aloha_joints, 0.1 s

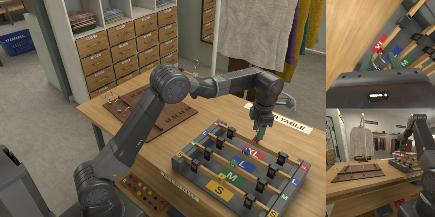R joints 25 51 43 0 86 -154, 630 -337 132, 0 0 -100, -78 -63 0, 48. Torso joints 343. Base. Camera -177 -564 834, 59 54 -59, 65 -76 -5
[0.436, 0.888, 0.754, 0.003, 1.498, -2.690, 0.43, 0.343, 0.000, 0.000, 0.000]

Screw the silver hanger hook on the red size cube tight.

[0.437, 0.886, 0.760, 0.004, 1.495, -2.220, 0.17, 0.343, 0.000, 0.000, 0.000]
